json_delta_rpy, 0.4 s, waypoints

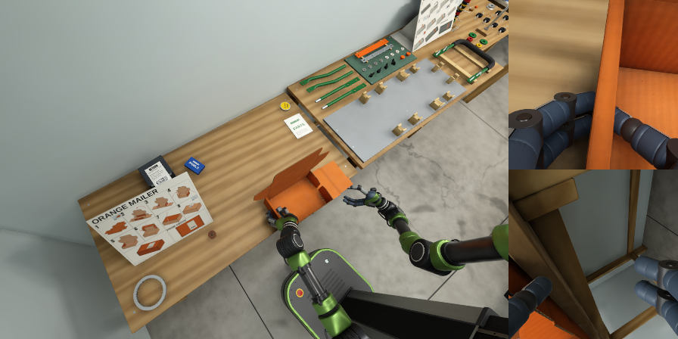R 386 -320 772, 85 39 -34, -42 14 -89, 70, tips 0 -44 145, 12 43 147, -12 43 146. L 571 58 848, 66 -3 -75, -11 -99 -5, 3, tips 0 16 143, 12 -4 145, -12 -4 146. Base. Camera 480 323 1885, 27 -31 -91, -69 -73 5

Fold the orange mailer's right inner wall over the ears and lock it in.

{"right": {"position": {"x": 8.7, "y": 5.1, "z": 79.9}, "rotation": {"roll": -9.6, "pitch": 4.1, "yaw": 12.9}, "grip": 0.56, "thumb": {"thumb_x": 0.0, "thumb_y": 0.1, "thumb_z": 0.0}, "index": {"index_x": 0.0, "index_y": -0.3, "index_z": 0.0}, "middle": {"middle_x": 0.0, "middle_y": 0.0, "middle_z": -0.1}}, "left": {"position": {"x": 0.9, "y": 0.4, "z": -14.1}, "rotation": {"roll": 0.1, "pitch": -0.1, "yaw": -0.2}, "grip": 0.00, "thumb": {"thumb_x": 0.0, "thumb_y": -21.0, "thumb_z": -10.2}, "index": {"index_x": 0.0, "index_y": 20.6, "index_z": -10.8}, "middle": {"middle_x": 0.0, "middle_y": 20.7, "middle_z": -10.9}}, "base": {"forward": -0.1, "left": -0.6, "turn_left": 0.0}}
